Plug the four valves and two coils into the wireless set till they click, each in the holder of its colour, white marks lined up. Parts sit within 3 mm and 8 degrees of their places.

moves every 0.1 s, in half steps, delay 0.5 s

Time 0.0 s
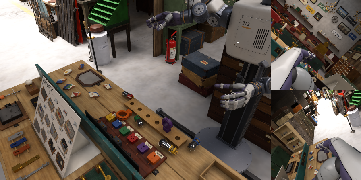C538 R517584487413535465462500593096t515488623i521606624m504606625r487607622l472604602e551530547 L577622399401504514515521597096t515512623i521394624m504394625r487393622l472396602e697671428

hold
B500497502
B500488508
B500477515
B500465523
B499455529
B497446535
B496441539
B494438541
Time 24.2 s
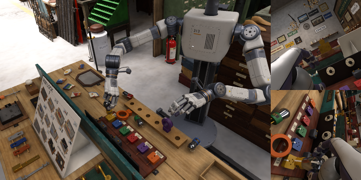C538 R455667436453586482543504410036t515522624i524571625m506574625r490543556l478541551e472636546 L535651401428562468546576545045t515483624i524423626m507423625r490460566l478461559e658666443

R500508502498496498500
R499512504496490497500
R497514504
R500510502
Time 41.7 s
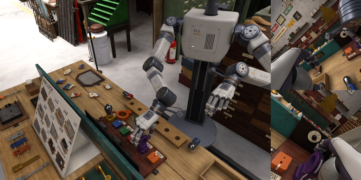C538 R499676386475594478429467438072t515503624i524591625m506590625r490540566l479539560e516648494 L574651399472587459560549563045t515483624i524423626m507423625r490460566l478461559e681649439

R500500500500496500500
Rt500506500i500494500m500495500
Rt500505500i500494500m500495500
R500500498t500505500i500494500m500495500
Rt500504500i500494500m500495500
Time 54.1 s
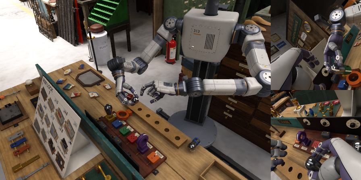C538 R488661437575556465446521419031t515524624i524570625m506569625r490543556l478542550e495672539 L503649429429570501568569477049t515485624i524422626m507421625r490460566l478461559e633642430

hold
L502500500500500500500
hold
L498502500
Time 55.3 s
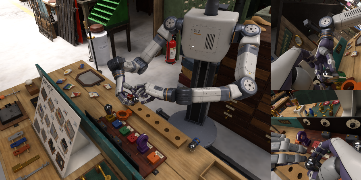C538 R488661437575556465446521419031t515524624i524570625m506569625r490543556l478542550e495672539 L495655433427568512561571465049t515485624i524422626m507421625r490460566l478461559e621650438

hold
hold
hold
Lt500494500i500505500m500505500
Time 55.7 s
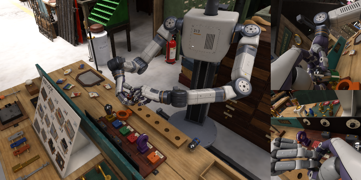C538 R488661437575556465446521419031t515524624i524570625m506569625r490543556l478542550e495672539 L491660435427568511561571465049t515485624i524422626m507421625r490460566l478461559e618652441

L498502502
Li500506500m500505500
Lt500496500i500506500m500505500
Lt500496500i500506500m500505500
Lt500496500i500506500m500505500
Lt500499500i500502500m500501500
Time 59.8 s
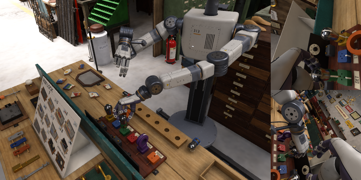C538 R476631454471586459517462409048t515515625i524578625m506579625r490540566l479539560e477653555 L476669412474585454596519480031t515477625i524431626m506431625r490457556l478458551e589620450

R500500500 L498504500500498498500
L498510502501496496500
L495514503501496496500
L498512502
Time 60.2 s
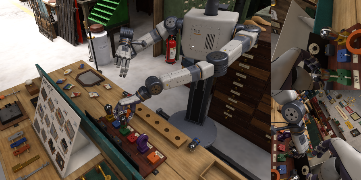C538 R476631454471587459517462409048t515515625i524578625m506579625r490540566l479539560e477653555 L476669412474585454596519480031t515477625i524431626m506431625r490457556l478458551e589620450

L500510500500498498500
L500506500
L500504500
L502502500
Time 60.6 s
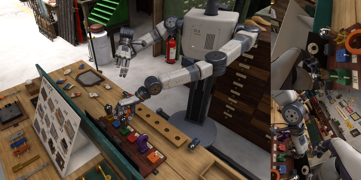C538 R476631454471587459517462409048t515515625i524578625m506579625r490540566l479539560e477653555 L476671412476586454597517482031t515477625i524431626m506431625r490457556l478458551e587621452

L502500500
L500500502
L498500502
L498500500
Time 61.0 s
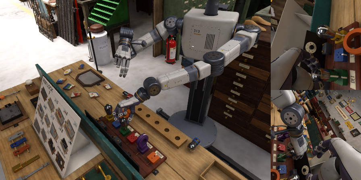C538 R476631454471587459517462409048t515515625i524578625m506579625r490540566l479539560e477653555 L475673412478586454597516483031t515477625i524431626m506431625r490457556l478458551e586622453

L498502498
L500506500
L502506500
hold
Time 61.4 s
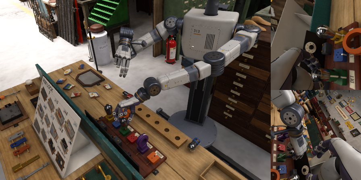C538 R476631454471587459517462409048t515515625i524578625m506579625r490540566l479539560e477653555 L476673412477586454597516483031t515477625i524431626m506431625r490457556l478458551e587622453

hold
hold
hold
L500508500t502480495i498511497m500509497
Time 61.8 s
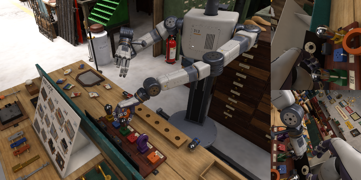C538 R476631454471587459517462409048t515515625i524578625m506579625r490540566l479539560e477653555 L475673412477586454597516483031t514477624i524431626m506431625r490457556l478458551e586622453

L500514500502498500500t504467488i497518494m500515494r500500501l500500501
L500520500t506457481i497523492m500520491
L500524498502496498500t507457481i497523492l501500500
L501526496502496498500t507457481i497524492m499521491r500500499l500500499
L500532498502496498500
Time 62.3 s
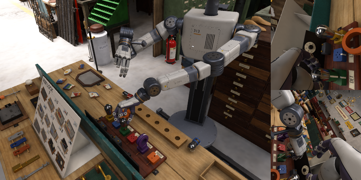C538 R476631454471587459517462409048t515515625i524578625m506579625r490540566l479539560e477653555 L476674412477586454597516483031t514477624i524432626m506431625r490457556l478458551e586622453

L503536496502496498500m499522491
L503540496
L503540496
hold
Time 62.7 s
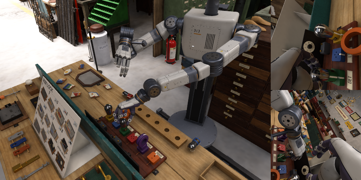C538 R476630454471586459517462409048t515515625i524578625m506579625r490540566l479539560e477653555 L476675412478586454597517485029t512475624i524432625m507431625r490457557l478458551e585624455

L500534498503500496500
hold
hold
L500524498
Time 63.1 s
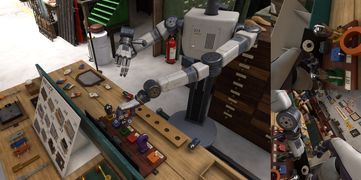C538 R477630454471586459517462409048t515515625i524578625m506579625r490540566l479539560e477653555 L476677412478586454597518487028t511475624i524432625m506431625r490457556l478458551e585625455

L500516498502500498500
L500508500
L502502500
L502496502500500500500e508504489
L500494502
L500494502
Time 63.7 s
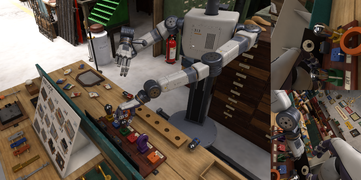C538 R476630454471586459517462409048t515515625i524578625m506579625r490540566l479539560e477653555 L476676412478586454598518487028t511475624i524433625m507431625r490457556l478458551e586625454

hold
L500494502
hold
hold
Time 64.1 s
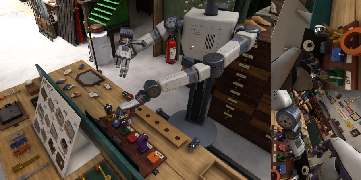C538 R475631453472587459517462409048t515515625i524578625m506579625r490540566l479539560e477652555 L476676412478586455598518488029t512475624i525432626m507431625r490457556l478458551e587625452

hold
hold
L500490502t507457480
L499488504
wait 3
L502498502500500500500
hold
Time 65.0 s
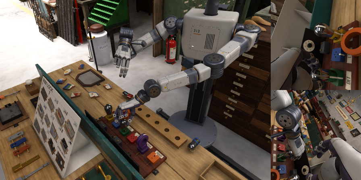C538 R475631453472587459517462409048t515515625i524578625m506579625r490540566l479539560e477652555 L476676412478586455598518488029t513476624i525433626m507431625r490457556l478458551e587624452

hold
hold
hold
L502496502t503468489i497516495m498515494
L502492502t501490498i499505499m499505499
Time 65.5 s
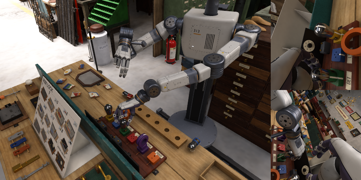C538 R476631453471587459517462409048t515515625i524578625m506579625r490540566l479539560e477652555 L476676412478586455598518488029t513476624i525433626m507431625r490457556l478458551e587625453

L500488502498502502500t500501500i500499500m501499500
Lt500503500i500497500m501497500
Lt500505499i500495499m501495499r500500501
Lt501510499i499488499m500489499r500503503l500501501
Lt502507500i499491500m499493500r500502506l501502505
Lt502502500i499496500r500501504l501501504
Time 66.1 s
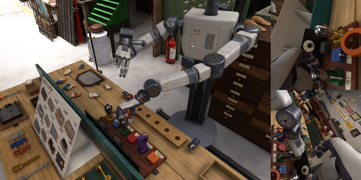C538 R475631453472587459517462409048t515515625i524578625m506579625r490540566l479539560e477652555 L476675413478586455598518487032t513478625i525432626m507431626r490457556l478458551e587624452

Lr500500503l501501502
L502500500r500500502l500501504
L502498500
L500496500r500500502l500500504
